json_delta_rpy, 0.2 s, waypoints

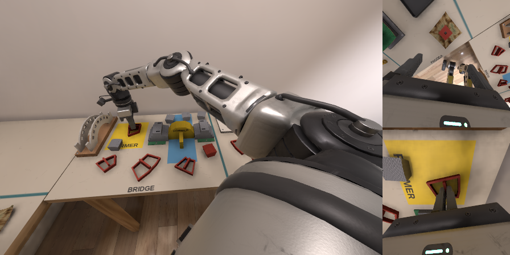R 610 -200 27, 0 0 -100, 88 -48 0, 5. L 486 267 243, 0 0 -100, 0 -100 0, 110. Base. Head -46 42. Camera 98 -61 424, 51 -54 -67, -73 -69 0

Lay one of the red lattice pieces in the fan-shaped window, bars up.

{"right": {"position": {"x": 0.0, "y": 0.0, "z": 6.0}, "grip": 0.00}, "base": {"forward": -0.2, "left": 0.0, "turn_left": 0.0}}
